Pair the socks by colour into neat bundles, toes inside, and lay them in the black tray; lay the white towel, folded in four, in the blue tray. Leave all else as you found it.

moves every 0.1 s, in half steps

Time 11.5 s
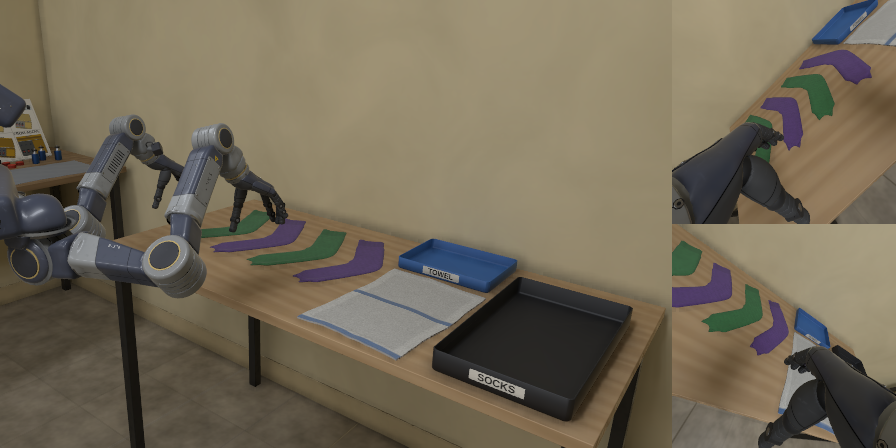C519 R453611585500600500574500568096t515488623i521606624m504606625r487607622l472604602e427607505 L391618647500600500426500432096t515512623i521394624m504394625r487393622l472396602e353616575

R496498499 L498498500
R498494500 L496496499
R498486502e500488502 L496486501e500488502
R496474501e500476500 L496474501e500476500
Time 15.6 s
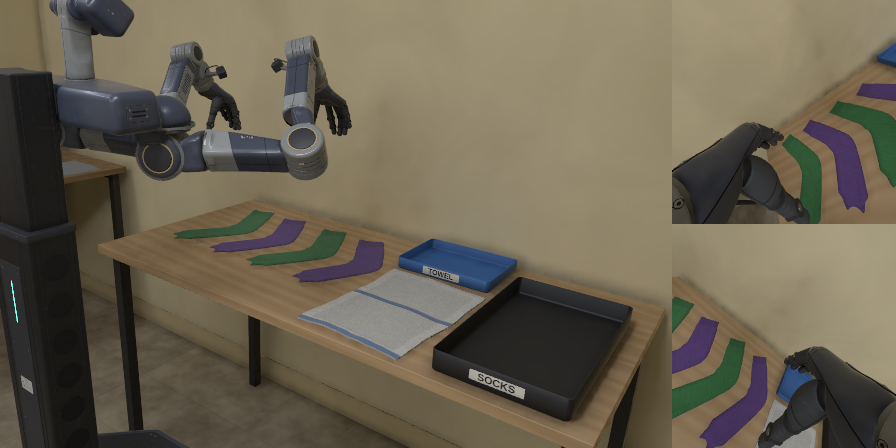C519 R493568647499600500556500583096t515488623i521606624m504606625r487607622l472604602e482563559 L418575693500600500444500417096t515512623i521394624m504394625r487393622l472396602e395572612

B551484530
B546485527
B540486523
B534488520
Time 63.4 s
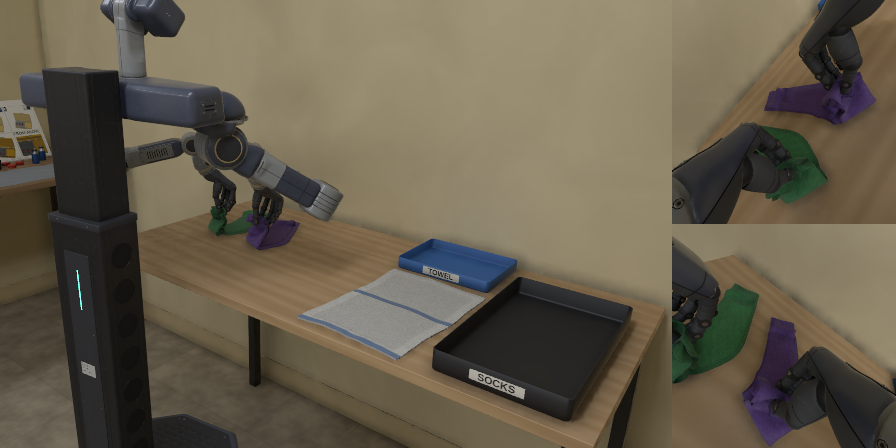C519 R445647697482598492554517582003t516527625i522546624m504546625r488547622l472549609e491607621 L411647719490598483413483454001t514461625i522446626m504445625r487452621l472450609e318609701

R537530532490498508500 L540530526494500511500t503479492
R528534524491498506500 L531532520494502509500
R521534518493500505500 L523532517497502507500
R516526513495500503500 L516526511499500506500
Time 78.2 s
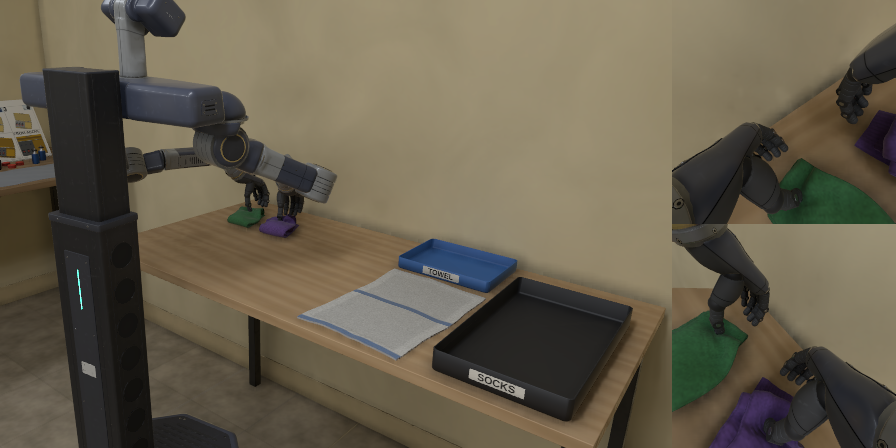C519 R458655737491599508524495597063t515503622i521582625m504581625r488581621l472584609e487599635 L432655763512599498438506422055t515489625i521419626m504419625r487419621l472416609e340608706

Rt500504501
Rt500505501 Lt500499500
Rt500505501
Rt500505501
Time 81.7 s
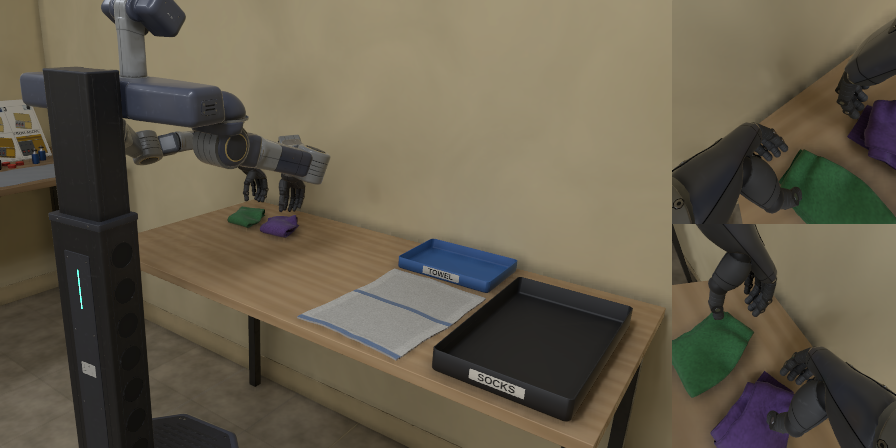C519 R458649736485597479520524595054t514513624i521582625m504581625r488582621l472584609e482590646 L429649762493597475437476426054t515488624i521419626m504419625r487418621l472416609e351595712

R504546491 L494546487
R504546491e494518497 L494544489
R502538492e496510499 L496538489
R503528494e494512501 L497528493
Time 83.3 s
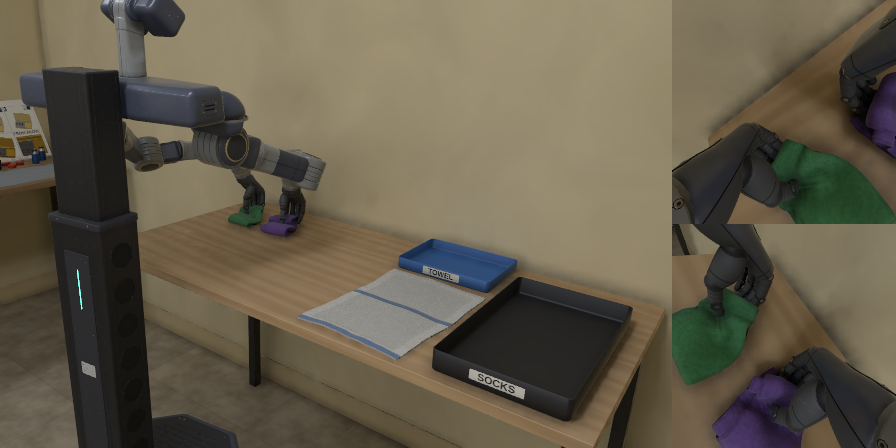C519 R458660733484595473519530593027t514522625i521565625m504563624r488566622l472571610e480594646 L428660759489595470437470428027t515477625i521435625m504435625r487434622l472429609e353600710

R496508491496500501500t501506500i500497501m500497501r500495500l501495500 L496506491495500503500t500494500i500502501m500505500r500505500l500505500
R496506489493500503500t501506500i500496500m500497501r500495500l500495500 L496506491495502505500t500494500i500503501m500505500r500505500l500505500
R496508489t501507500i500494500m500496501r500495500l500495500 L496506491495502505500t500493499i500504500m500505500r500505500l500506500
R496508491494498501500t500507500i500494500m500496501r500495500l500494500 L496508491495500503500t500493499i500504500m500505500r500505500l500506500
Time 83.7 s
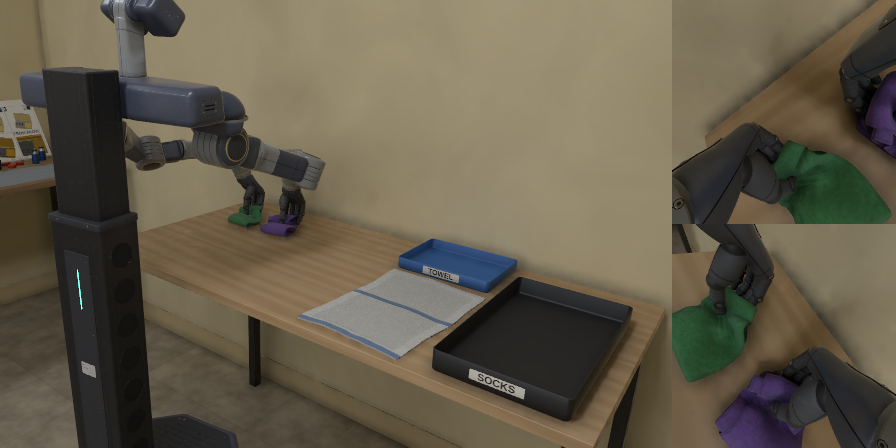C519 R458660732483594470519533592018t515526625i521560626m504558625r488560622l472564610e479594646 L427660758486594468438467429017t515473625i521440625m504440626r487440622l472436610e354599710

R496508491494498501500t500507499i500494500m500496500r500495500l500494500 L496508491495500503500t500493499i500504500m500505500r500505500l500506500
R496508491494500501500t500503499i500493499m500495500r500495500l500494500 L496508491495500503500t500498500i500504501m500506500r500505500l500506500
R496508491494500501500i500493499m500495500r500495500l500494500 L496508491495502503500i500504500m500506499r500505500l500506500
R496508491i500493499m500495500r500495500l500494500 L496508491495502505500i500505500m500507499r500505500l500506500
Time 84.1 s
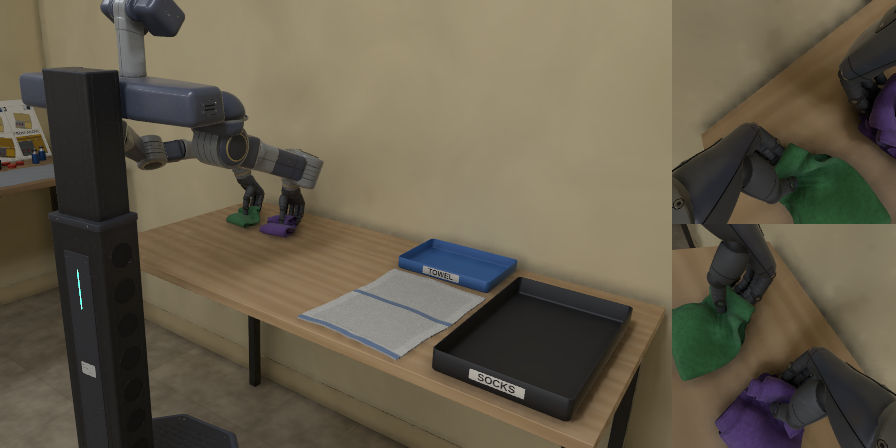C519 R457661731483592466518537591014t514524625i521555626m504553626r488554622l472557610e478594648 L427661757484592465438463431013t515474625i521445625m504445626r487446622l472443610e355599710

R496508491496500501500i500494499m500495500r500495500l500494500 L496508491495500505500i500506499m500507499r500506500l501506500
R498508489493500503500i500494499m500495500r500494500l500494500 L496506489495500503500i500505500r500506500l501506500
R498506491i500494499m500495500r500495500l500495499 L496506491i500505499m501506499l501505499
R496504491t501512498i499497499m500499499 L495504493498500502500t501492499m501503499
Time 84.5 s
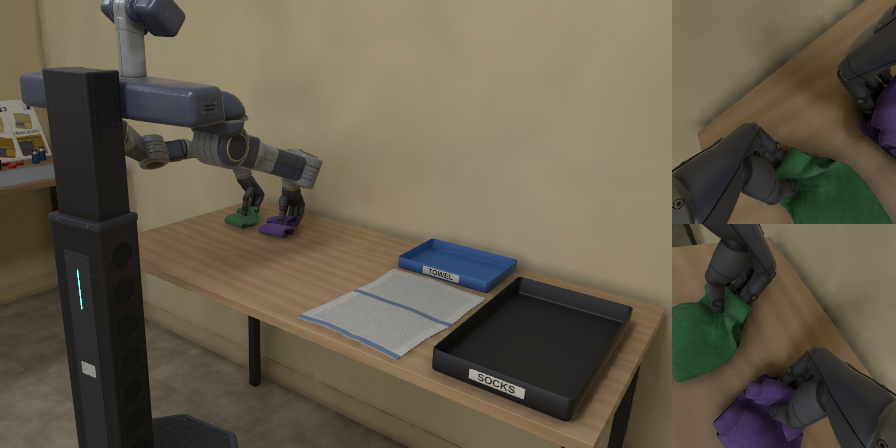C519 R457661730481591463517540590012t515523625i522550626m504548626r487548622l472550609e477594648 L426661756483591463439461431012t515477626i521450625m504450626r487452622l473450609e357598710

R496498491t501520496i499494497m500497498 L495498493500500500500t501484497i500504498m501504498
R496490489502500498500t502527493i499491496m500495497 L496488491502500498500t501477494i499506497m500505497
R496476487507500497500t502526493 L492476488507500495500t502473492i499509496m500506496e470502508
R497462485511500498500t502525493i499491496m501493497 L490462488509500494500i499510496m500506497
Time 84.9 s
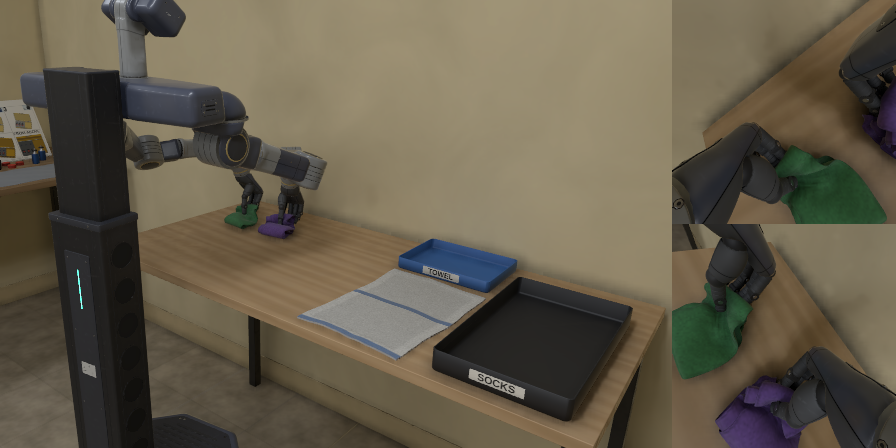C519 R457658728483592466518537591007t514526625i522547625m503549626r487548622l472549609e480594646 L425658755484593466438464430008t515472625i521449625m503450626r487452622l473451609e352599710

R495446483515502497500t502526493e536484472 L489448486512498492500t502476493
R495436483517502495500m501493497e536480472 L489436484512498488500
R496428481519502496500e537480468 L489428484515498487500m501507497
R494424480521502496500i497488495e532482470 L489424486517498487500t502477493i499512496
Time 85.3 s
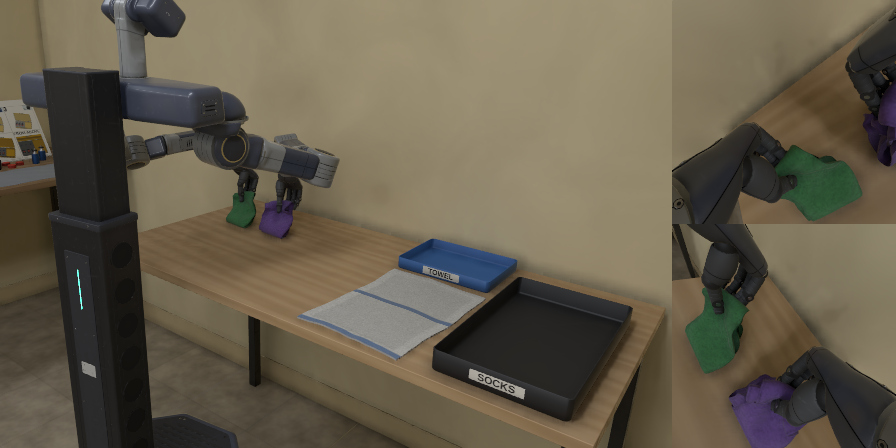C519 R456644725485597480520523595006t515529625i523550626m503550627r487548622l472549609e489590639 L423644752493597476437477426007t515471625i522448626m503449626r487452622l473451609e341599711

R496416481524502494500t502524493e530478469 L489416486517498485500
R495414483524502494500e528478469 L489414486517496485500t502477493m501508496
R495420483521502496500e523480474 L489420486517496485500t502476493i497512495m501509496
R495434485519502498500e516482483 L492432488515498487500
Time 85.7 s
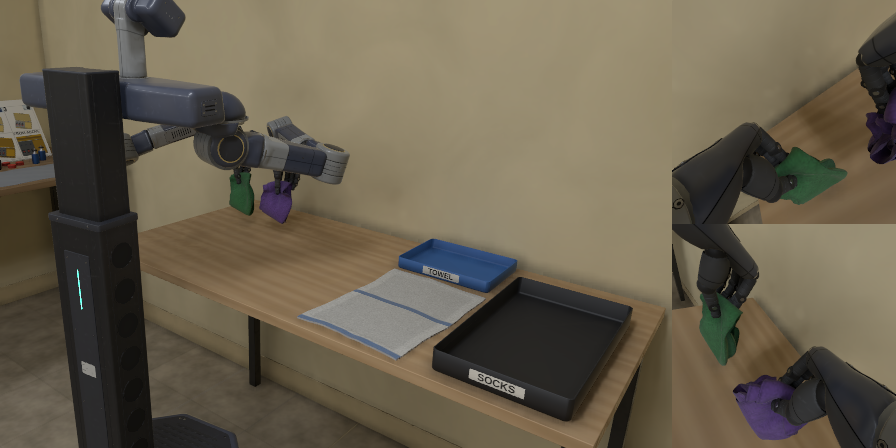C519 R455627722489599497523506597006t514529625i522550626m503550627r487547622l472549609e495585632 L422627750505599489437495423007t515471625i521449626m503449627r487452622l473451609e332598711

R498452489513502496500 L493450493510500492500
R497468493509500498500 L495468495507500495500i499513495
R498484498 L499486496
hold
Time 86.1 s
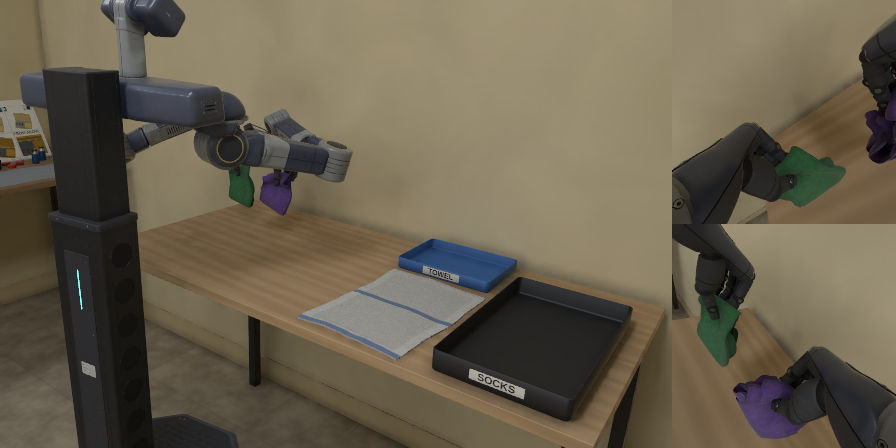C519 R455621722490599502523500597006t514529625i522550626m503550627r487547622l472549609e497583629 L421621749508599494437500422007t515471625i521449626m502449627r487452622l473451609e329597711

Lt502476493
L498498498
L498498498
Lt502475492
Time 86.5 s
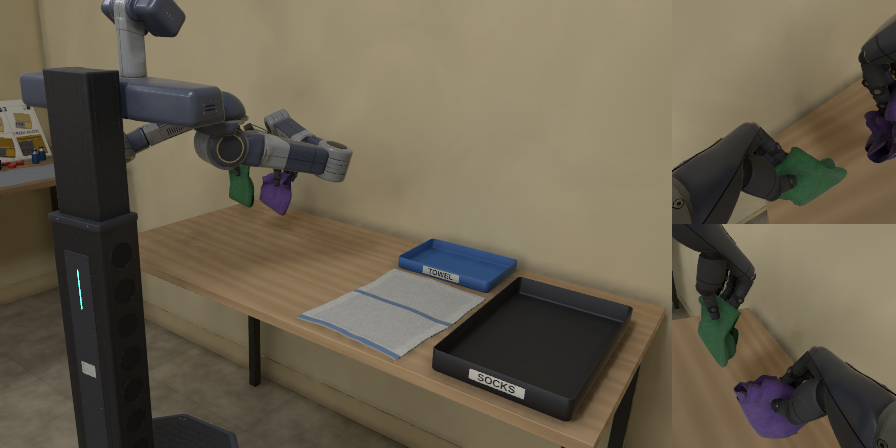C519 R455621722490599502523500597006t514529625i522550626m503550627r487547622l472549609e497583629 L421621749508599493437500423007t514471626i521449626m502449627r487452622l473451609e329597711

hold
hold
hold
hold
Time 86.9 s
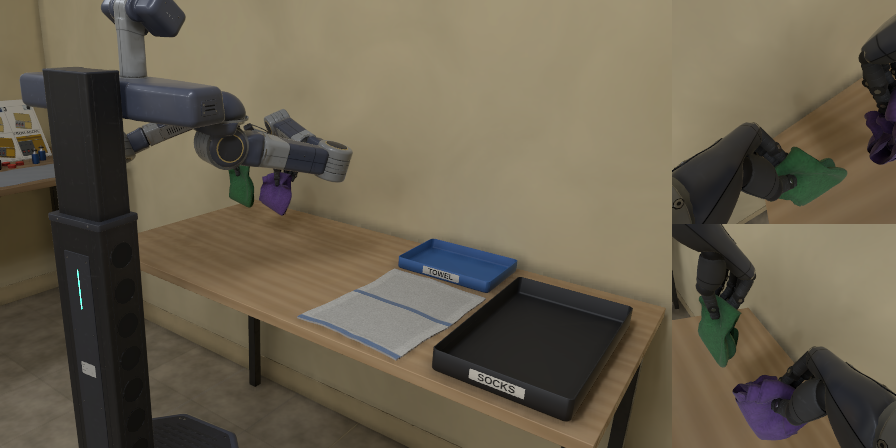C519 R455621722490599502523500597006t514529625i522550626m503550627r487547622l472549609e497583629 L421621749508599493437500423007t514471626i521449626m502449627r487452622l473451609e329597711

hold
hold
hold
R500498498
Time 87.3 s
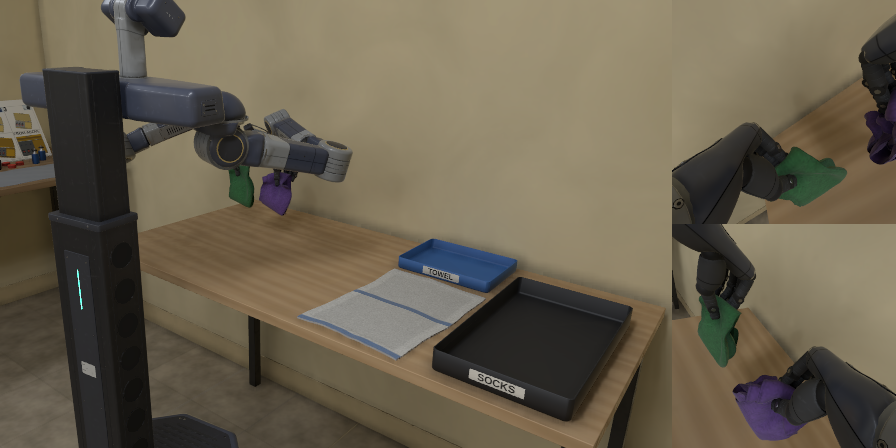C519 R455621722490599502523500597006t514529625i522550626m503550627r487547622l472549609e497583629 L421621749508599493437500423007t514471626i521449626m502449627r487452622l473451609e329597711

hold
hold
hold
hold
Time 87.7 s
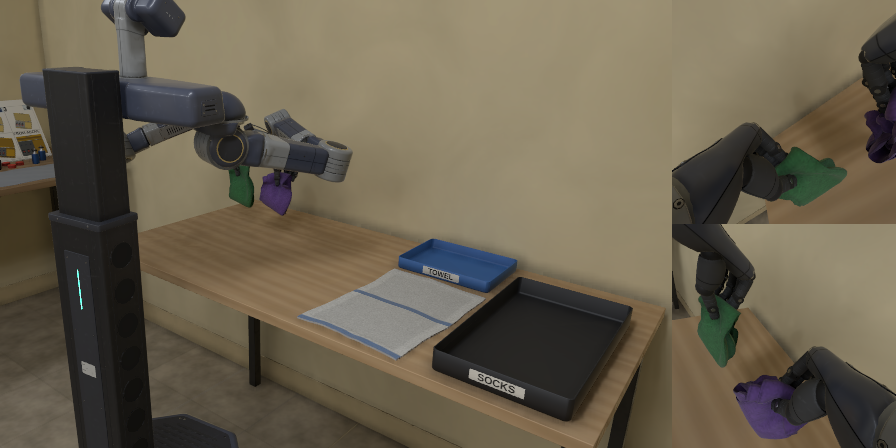C519 R455621722490599502523500597006t514529625i522550626m503550627r487547622l472549609e497583629 L421621749508599493437500423007t514471626i521449626m502449627r487452622l473451609e329597711

hold
hold
hold
hold
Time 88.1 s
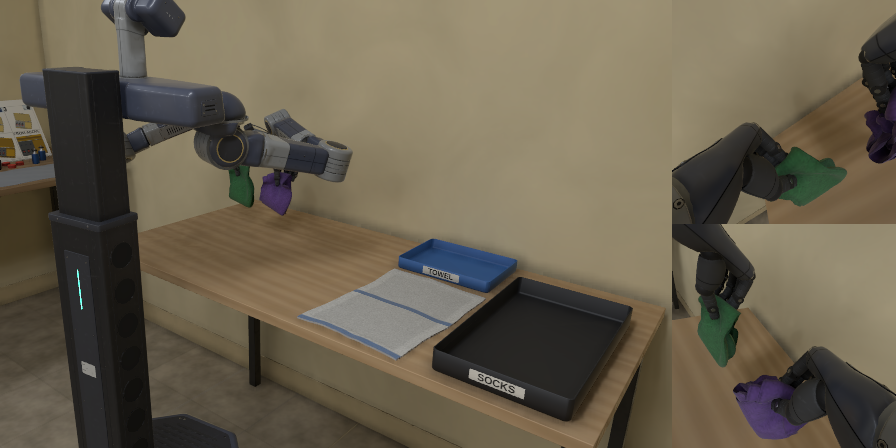C519 R455621722490599502523500597006t514529625i522550626m503550627r487547622l472549609e497583629 L421621749508599493437500423007t514471626i521449626m502449627r487452622l473451609e329597711

hold
hold
hold
hold
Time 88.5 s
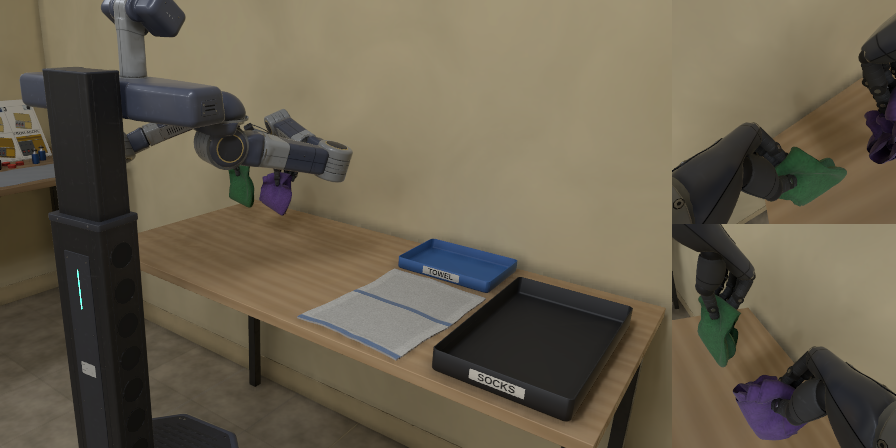C519 R455621722490599502523500597006t514529625i522550626m503550627r487547622l472549609e497583629 L421621749508599493437500423007t514471626i521449626m502449627r487452622l473451609e329597711

hold
hold
B500499500
B499494499
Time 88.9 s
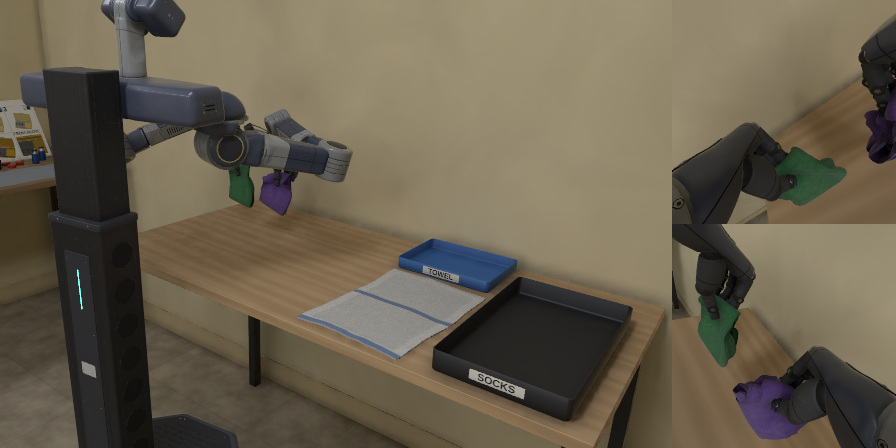C519 R455621722490600502523500597006t514529625i522550626m503550627r487547622l472549609e497583629 L421621749508599493437500423007t514471626i521449626m502449627r487452622l473451609e329597711

B498487498
B497479497
B495472496
B494465495
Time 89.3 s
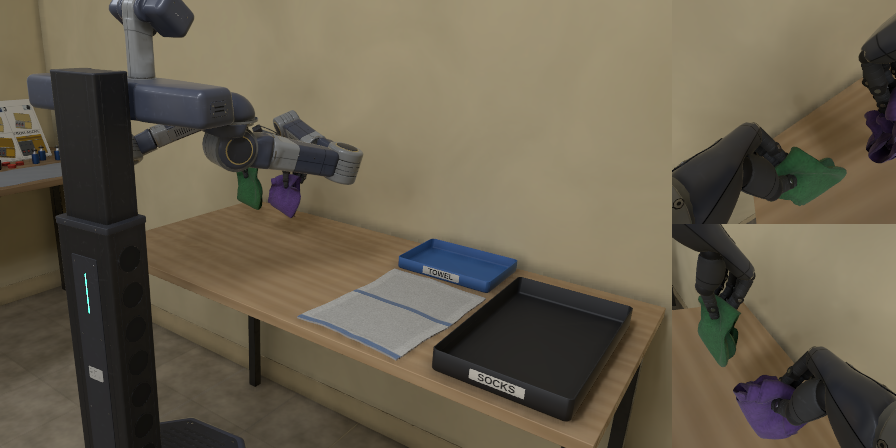C519 R464621715490600502524500597006t514529625i522550626m503550627r487547622l472549609e504583623 L431621743508599493436500423007t514471626i521449626m502449627r487452622l473451609e337597707

B493458494
B492452493
B491447493
B490443492
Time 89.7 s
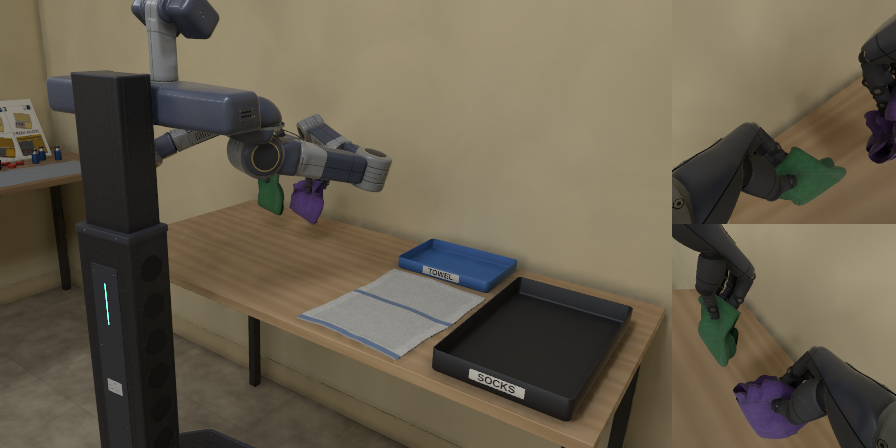C519 R484621700490600502526500597006t514529625i522550626m503550627r487547622l472549609e521583608 L451621728508599493434500425007t514471626i521449626m502449627r487452622l473451609e355597695

B489438491
B489435491
B489432491
B488431490
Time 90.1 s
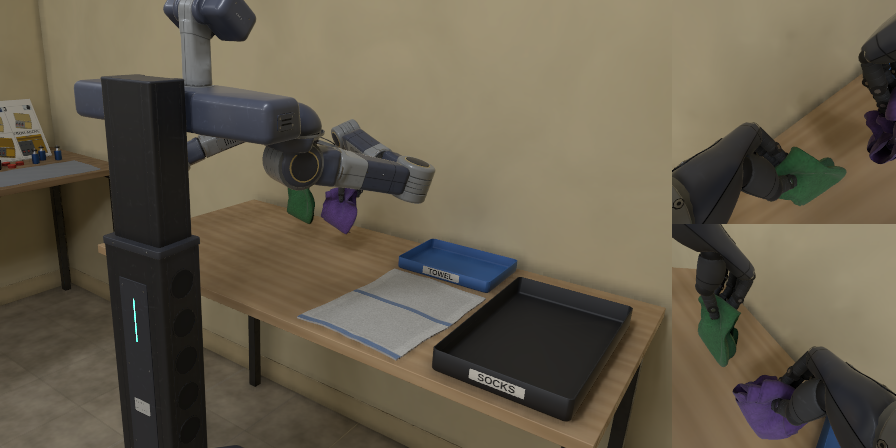C519 R510621679490600503529500596006t514529625i522550626m503550627r487547622l472549609e543583587 L477621708508599493432500426007t515471626i521449626m502449627r487452622l473451609e380597678

B488430490
R499498496 B488430490
B488430490
B488432490
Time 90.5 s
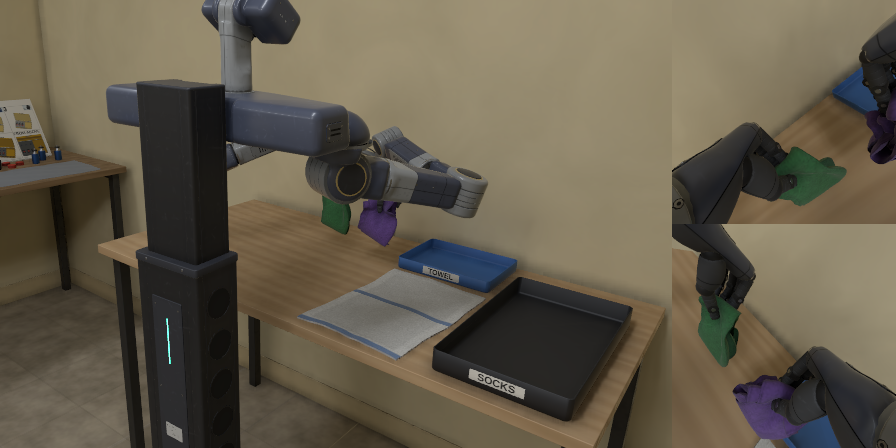C519 R537621655490599503531500595005t514529625i522550626m503550627r487547622l472549609e567583562 L505621685507599493430500429007t515471626i521449626m502449627r487452622l473451609e407597658

B489434491
B489437491
Lt502475492 B490441492
B491447492
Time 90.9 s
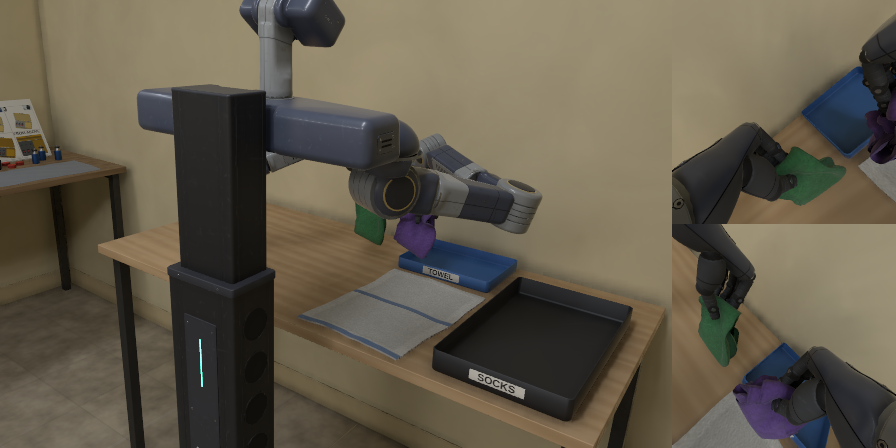C519 R557621636490599503534500594005t514529625i522550626m503550627r487547622l472549609e588583540 L527621667507599493428500430007t515471626i521449626m502449627r487452622l473451609e431597640

B492452493
B493458494
B494464495
B495471496
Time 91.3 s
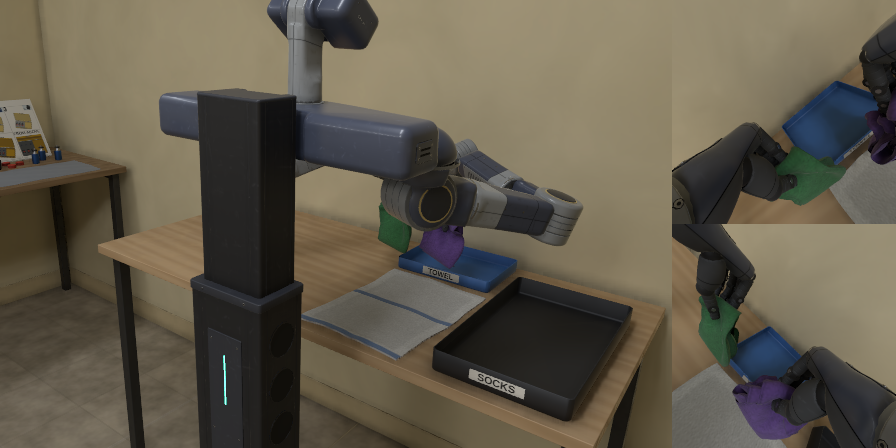C519 R574621620490599504536500593005t514529625i522550626m503550627r487547622l472549609e602583524 L544621651507599492427500432007t515471626i521449626m502449627r487452622l473451609e446597627

B496477497
B498485498
B499493499
hold
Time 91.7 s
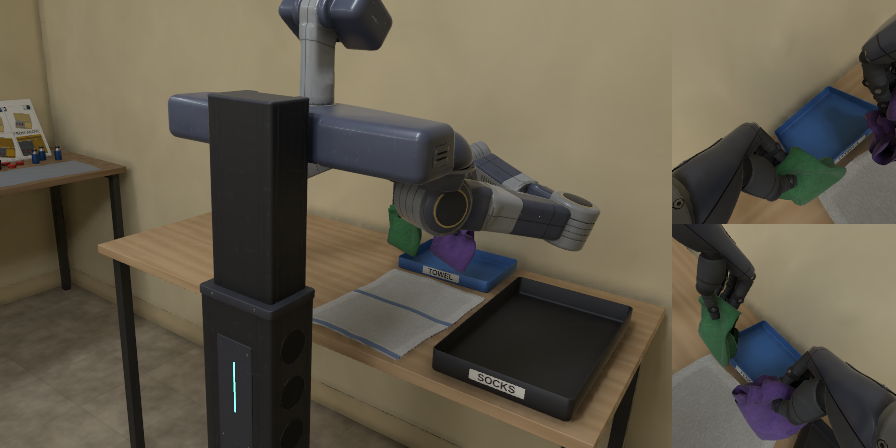C519 R579621615490599504536500593005t514529625i522550626m503550627r487547622l472549609e607583518 L549621647507599492427500432007t515471626i521449626m502449627r487452622l473451609e452597622

hold
hold
hold
hold
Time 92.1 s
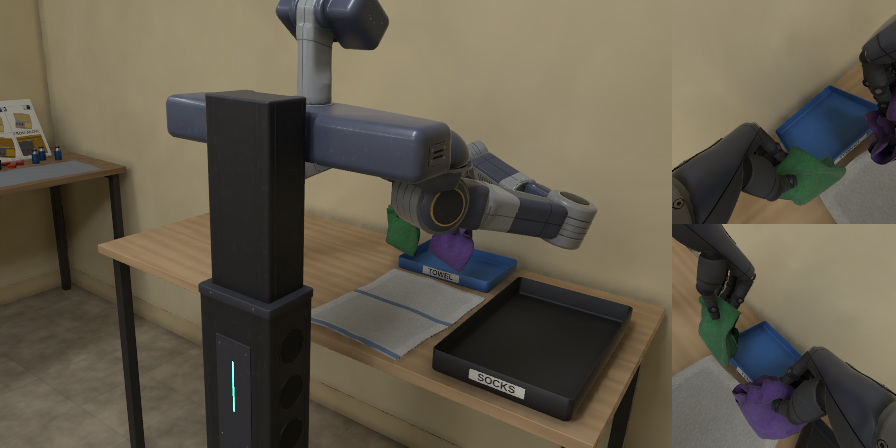C519 R578621616491599503536500593005t514529625i522550626m503550627r487547622l472549609e607583518 L548621648507599492427500432007t515471626i521449626m502449627r487452622l473451609e452597623

hold
hold
hold
hold
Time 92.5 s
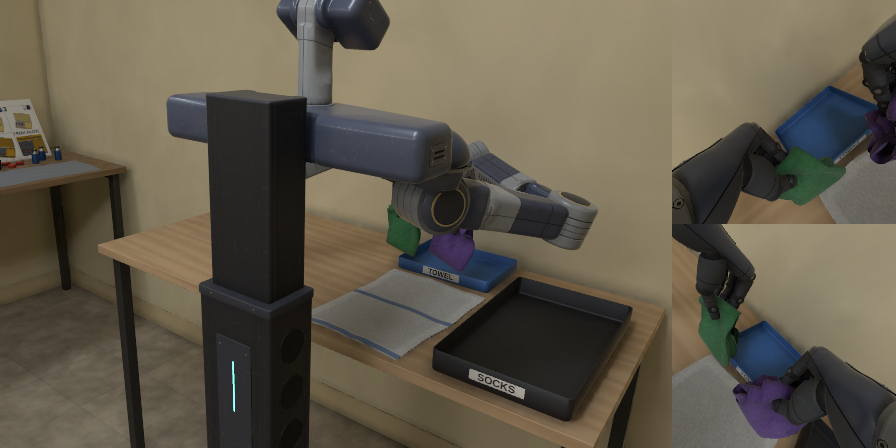C519 R578621616491599503536500593005t514529625i522550626m503550627r487547622l472549609e607583518 L549621648507599492427500432007t515471626i521449626m502449627r487452622l473451609e452597623

hold
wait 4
L499498496
R503498493 L503498486
R511498484500502500500 L509498473500502500500
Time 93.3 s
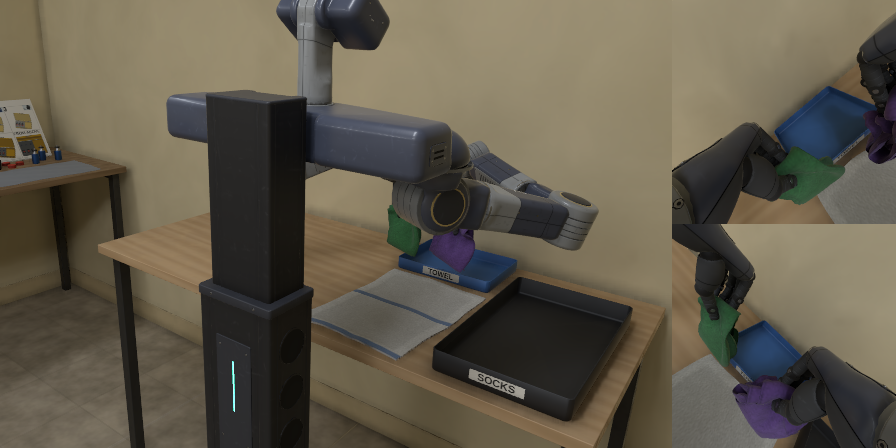C519 R579621615491600503536500593005t514529625i522550626m503550627r487547622l472549609e607583518 L549621647507599492427500432007t515471626i521449626m502449627r487452622l473451609e452597622

R522498472500504500500 L519500453500506500500
R532498463500506500500 L527498432500508500500
R540500453500508500500 L535498413502510500500
R547500446500508500500e513502443 L539498402502510500500e539498499
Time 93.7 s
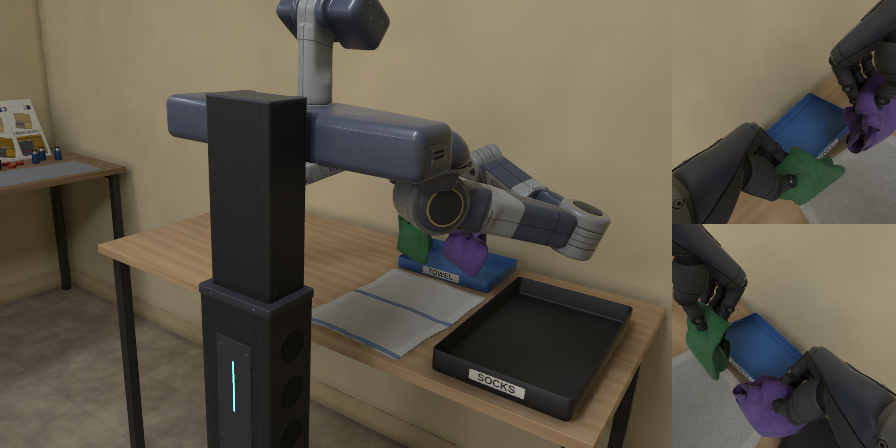C519 R586621606491600504541500591005t514529625i522550626m503550627r487547622l472549609e609585510 L556621631507599492422500437007t515471626i521449626m502449627r487452622l473451609e457599622

R548498444500508500500 L542498398500512500500e545494499
R547498446500508500500 L540498398500512500500e552496494
R547500446498508500500 L540500398500512500500e559496491
R548500444498508500500 L540500398500512500500e563496488
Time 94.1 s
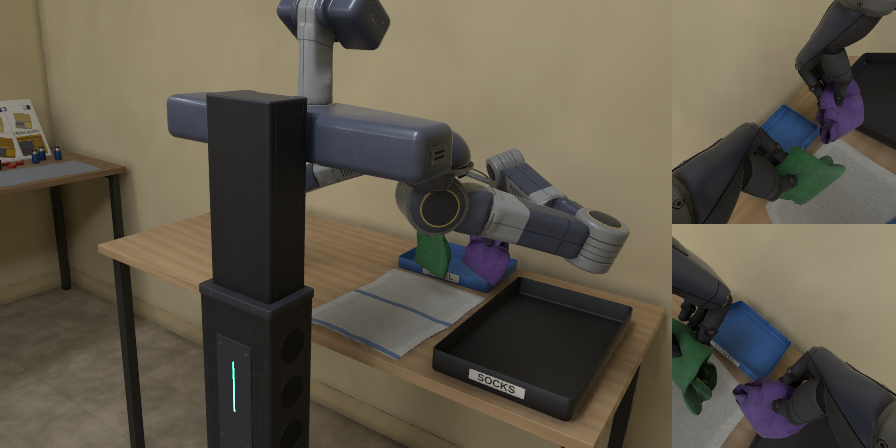C519 R597621595491600504546500589005t513529625i522550625m503550627r487547622l472549609e611585496 L565621608505600492417500444007t515471626i521449626m502450627r487452622l473451609e468598621

R548498444500508500500 L540498398500510500500e566494484
R547498446500510500500 L541498396500510500500e569492481
R547498446498508498500 L541498396500512500500e570492475
R547498446498508500500 L540498400500512500500e571490471
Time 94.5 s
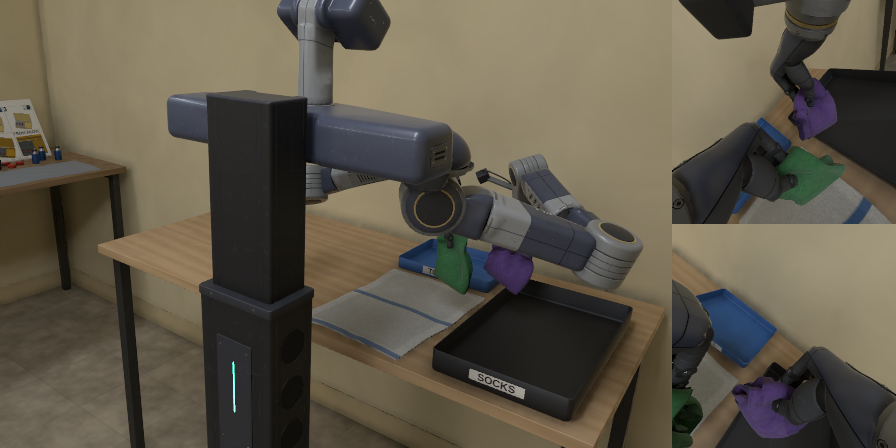C519 R608621583492600505552500586005t513529625i522550625m503550627r487547622l472549609e611587483 L574621586505600492413500451007t516471626i521449626m502450627r487453622l473451609e483596617

R545498446500508500500 L540500400500512500500e570488467
R545498446500508500500 L540500398500512500500e571488461
R545498446500510500500 L540498398500510498500e570488454
R547498446498510500500 L538498399500510498500e567488450
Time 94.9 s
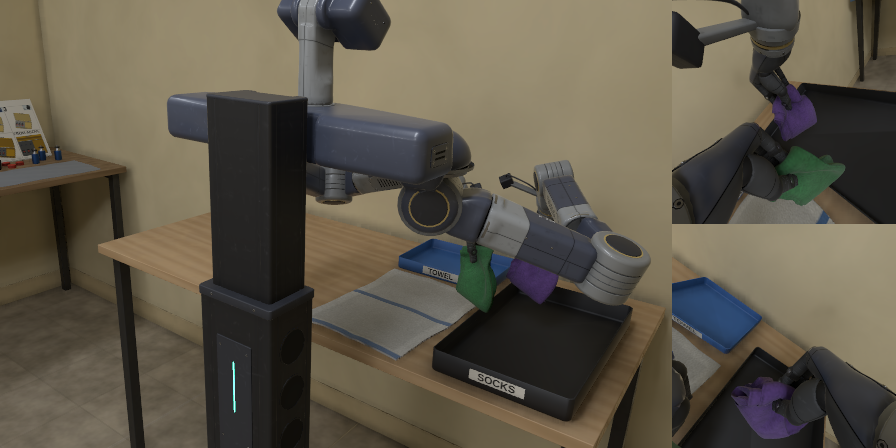C519 R619621571492600505558500582005t513530625i522549625m503550627r487547622l472549609e608588471 L584621564504600492409500458006t516471626i521449626m502450627r487453622l473451609e498593608

R547498448498508498500t504524493 L538498399500512500500e564486445
R544498450500508498500 L537498401500512500500e562482441
R540498453500508500500 L534498411500510500500
R532498459500506500500 L529498426500508498500
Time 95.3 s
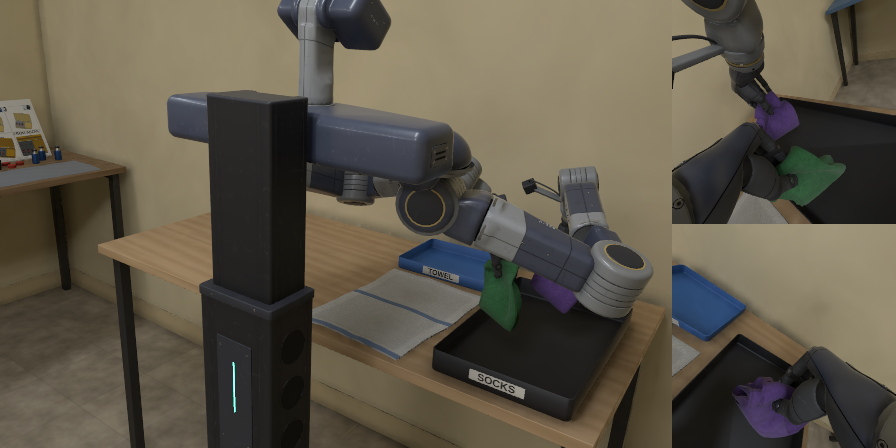C519 R629621561493600506562500578005t513530625i522549625m503550627r487547622l472549609e605588462 L592621544502600492406500466006t516471626i521449626m502450627r487453622l473451609e512590596

R522498472500504500500 L518498449498506498500
R514498482 L510498467498504500500
R505498493498502498500 L503498486
L499498496
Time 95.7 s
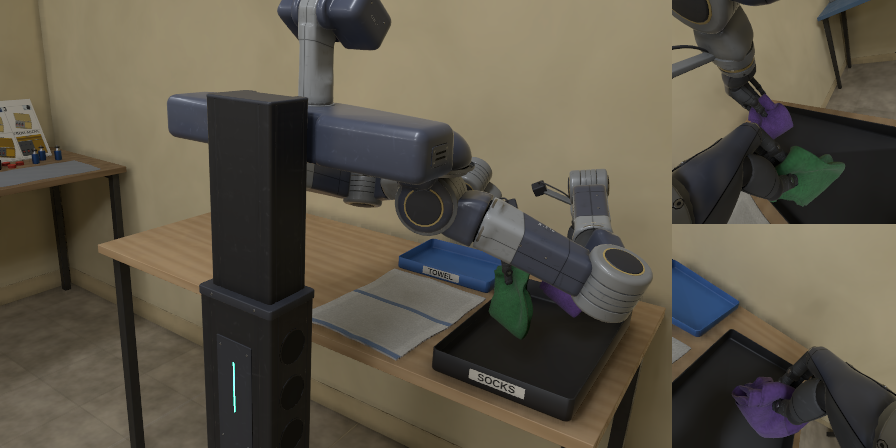C519 R632621557493600506563500577005t512530625i522549625m503550627r487547622l472549609e603589459 L595621537502600492405499468006t516471626i521449626m503450627r487453622l473451609e516589590

L498498500500500498500
hold
hold
hold
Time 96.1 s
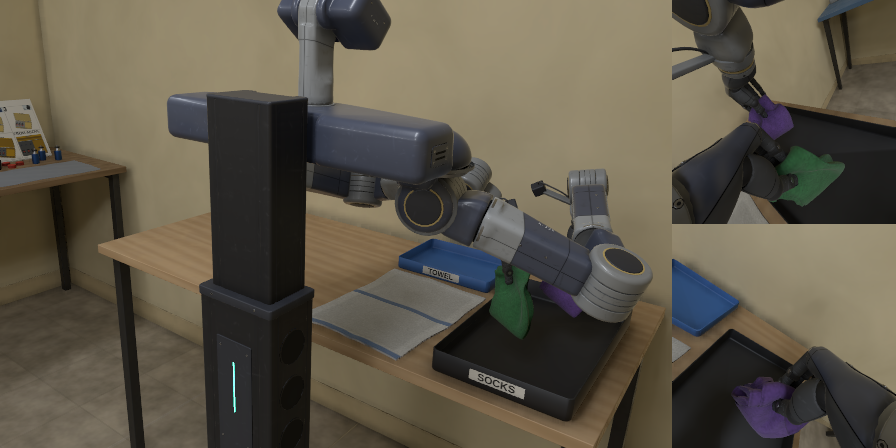C519 R632621557494600505563500577005t512530625i522549625m503550627r487547622l472549609e603589459 L595621537503600492405500468006t516471626i521449626m503450627r487453622l473451609e516589590

hold
R496496501 L494498501
R494496501 L493498503
hold
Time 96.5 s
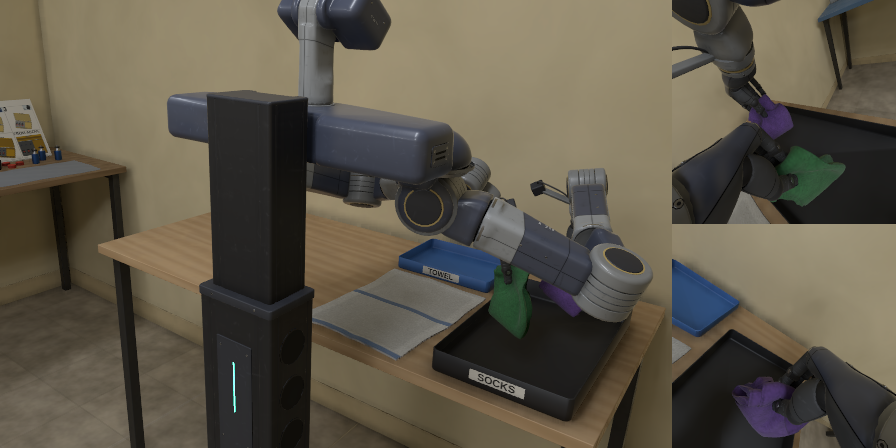C519 R632621558494600505563500577005t512530625i522549625m503550627r487547622l472549609e603589459 L594621538503600492405500468006t516471626i521449626m503450627r487453622l473451609e515589590

hold
hold
hold
hold
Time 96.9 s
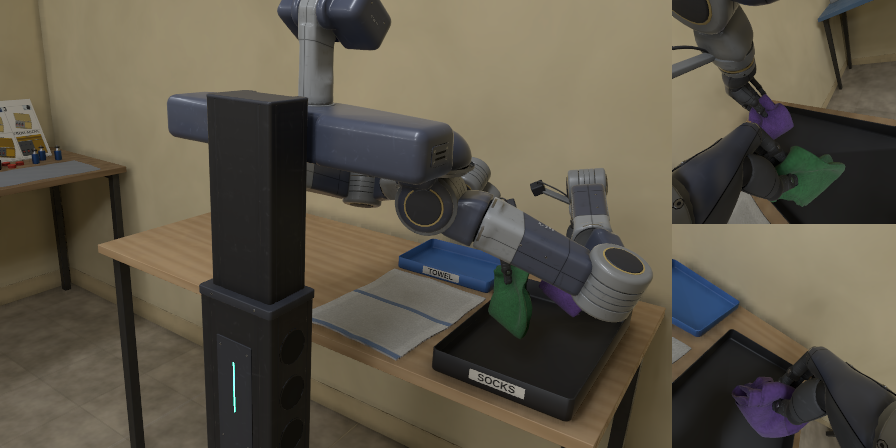C519 R632621557494600505564500577005t512530625i522549625m503550627r487547622l472549609e603589459 L594621538503600492405500468006t516471626i521449626m503450627r487453622l473451609e515589590

hold
hold
hold
hold
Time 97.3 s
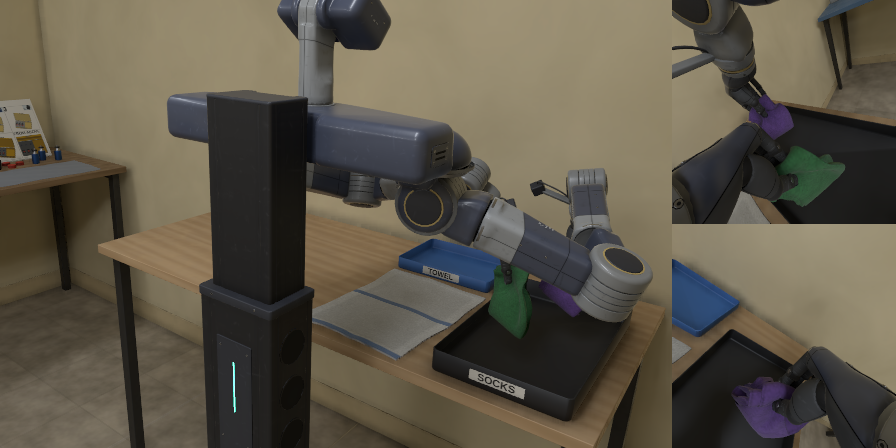C519 R632621557494600505564500577005t512530625i522549625m503550627r487547622l472549609e603589459 L594621538503600492405500468006t516471626i521449626m503450627r487453622l473451609e515589590

hold
hold
hold
R498512502500500502500 L498514500500500502500
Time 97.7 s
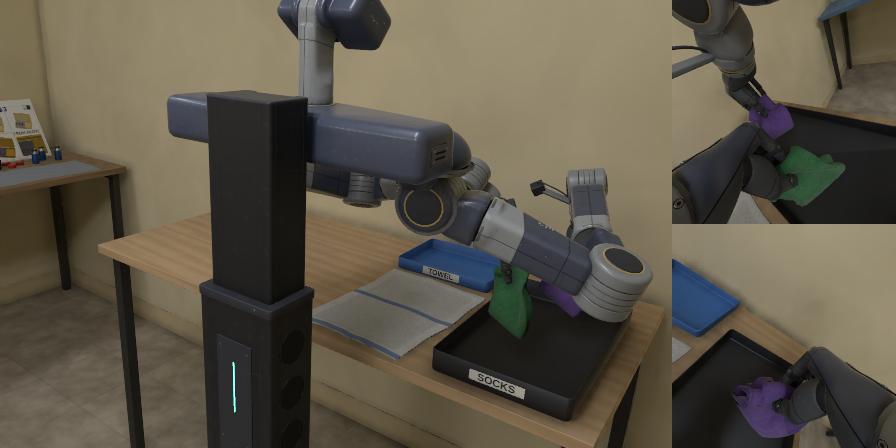C519 R632621558493600505564500577005t512530625i522549625m503550627r487547622l472549609e603589459 L594621538503600492405500468006t516471626i521449626m503450627r487453622l473451609e515589590

R500530502 L500530500499500504500
R500554502495500503500e497518506 L502554498499502506500
R503570505493500505500e498522512 L506570501499502506500
R508574512493500507500e502524523 L511576504497500507500
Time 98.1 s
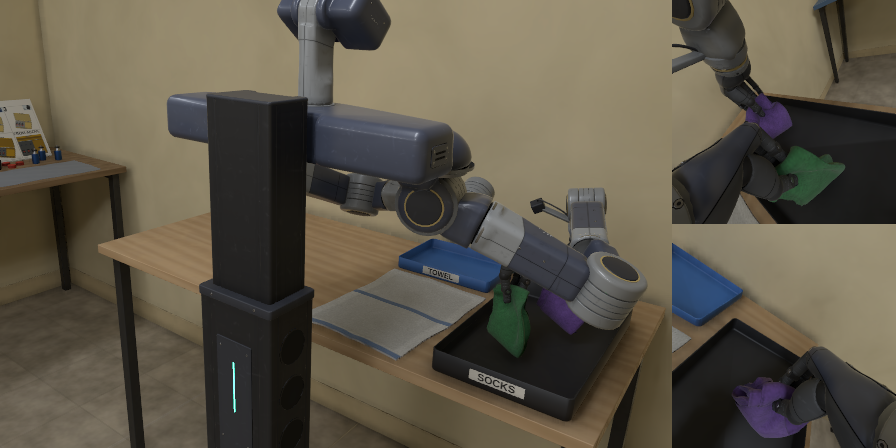C519 R633634558490599502563505577005t513530625i522549625m503550627r487547622l472549609e602593461 L596634538498600491405495469006t516471626i521449626m503450627r487453622l473451609e515594589

R513572519493498507500e508520534 L521572506496500509500
R518566524491498506500 L529566510496502511500
R521558529490500508500 L532558512496502511500
R521550529491500506500 L533550510496500511500e517496465
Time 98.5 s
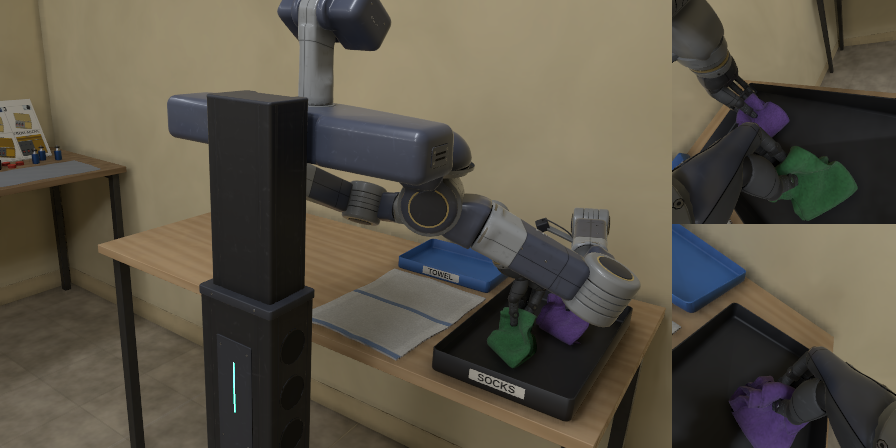C519 R637648564484599495562514577005t513530625i522549625m503550627r487547622l472549609e605596470 L602648540489599487406485470006t516471626i521449626m503450627r487453622l473451609e516597583

R519542528493498505500 L531544510496500509500e517492465
R518534524493500505500 L527536509497500506500e519492465
R516528521495500503500 L523530508499500504500
R511520516498500502500 L517520507500500502500
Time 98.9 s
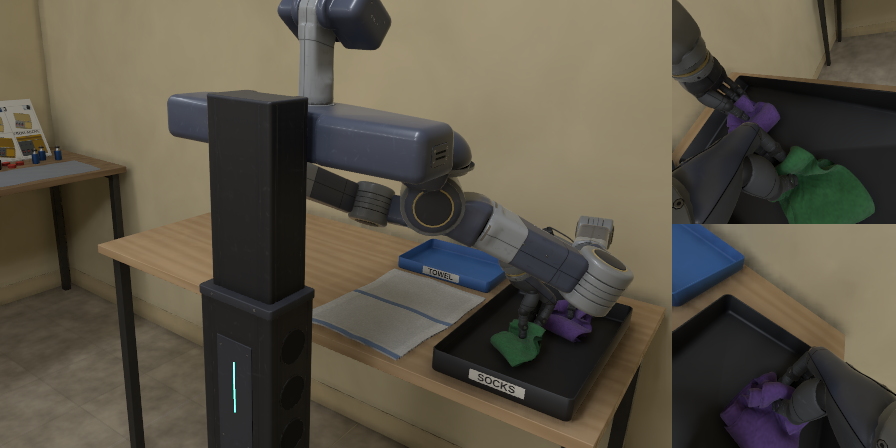C519 R641655568481598490561520577005t513530625i522549625m503550627r487547622l472549609e607597479 L608656542484598486407480470006t516471626i521449626m503450627r487453622l473451609e520596576

R506514509l500500501 L511514504500500502500t501476492l499500501
R503506507498500500500t503514496i499498499m501501498r499508501l498507502 L506508503t500485495i500503498m501499498r499492501l497492502
R501502504t503497499i500517502m500516500r499522501l498519502 L502504502t499502498i500485501m500484500r499481502l497478502
R501500504t502485499i500526501m501528499r498533501l501531500 L502502502t499515499i500476500m500471499r499472501l500471500
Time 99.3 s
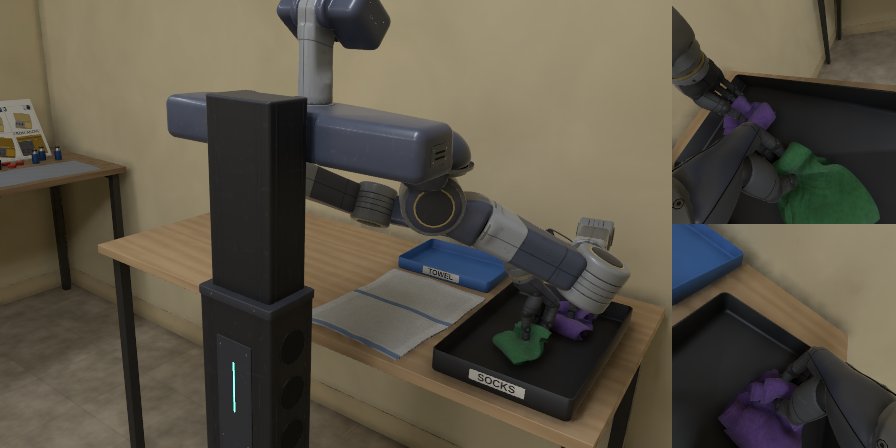C519 R642657570480597489561521577014t514530625i521558627m503559627r486561623l470561611e607597483 L610657543483597485407479470015t516471624i522441627m503441626r486440623l470437611e521595573

R502500502t502481500i499527499m501523499r500523500l502525499 L502500502t499518500i499474499m502476499r500474500
R502498502t501482499m501513498r502509498 L502500502t499517499i499482498m502487498r501485498l502488499
R500498502t501488499m500506499r502504498l501506499 L502500500t499512499i500492499m501494499r501493498l502493499
R499496504t501492499 L500498500l501496499
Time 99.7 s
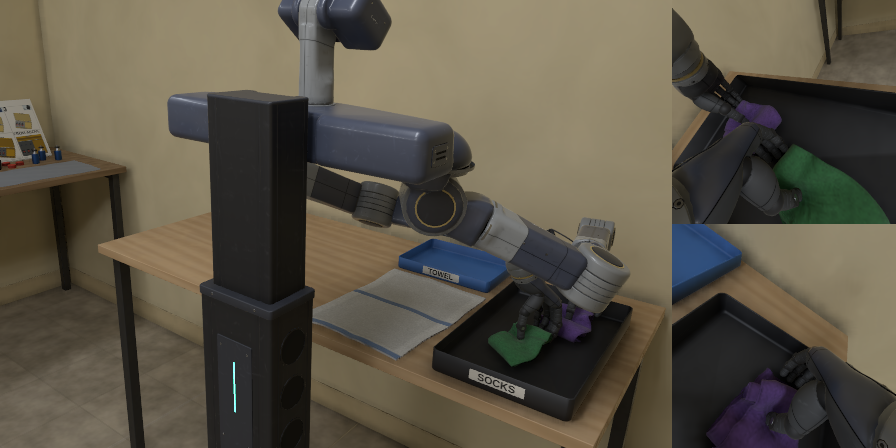C519 R643658571480597489561521577055t515510624i520581626m504579625r488578622l472582610e607597483 L611658543483597486407479470055t515490624i521419625m504421625r487420622l472419610e521594572

Rt500495499 L500498500
Rt500498499i501500500 Lt500501500i500501500
R498498500t500504500 Lt500499500
Rt500506501 L496498499t500498500
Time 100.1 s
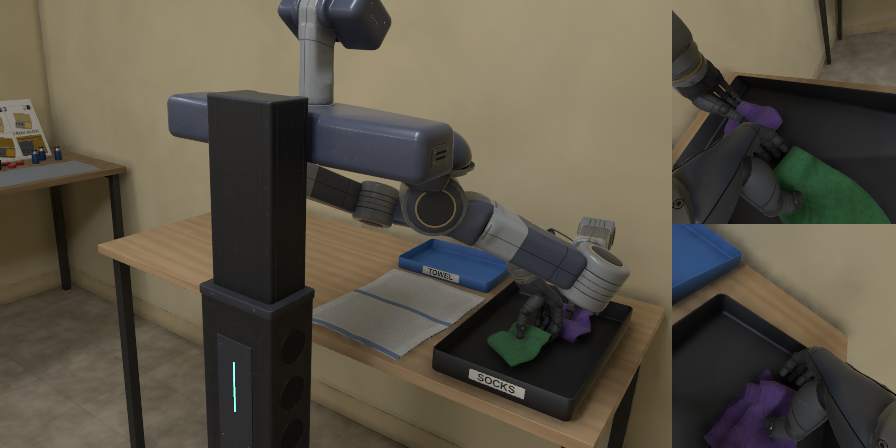C519 R643657571480597489561521577058t516507623i521581626m504580625r488581621l472583610e607597484 L612658543483597486407479470057t515492624i521420625m504420625r487419621l472417609e522594571

Lt500497500
Lt500496500
Rt500502500
Rt499502500 Lt500496501
Lt500496501
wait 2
Lt500498500
Rt500501501
R498496502 L498496500
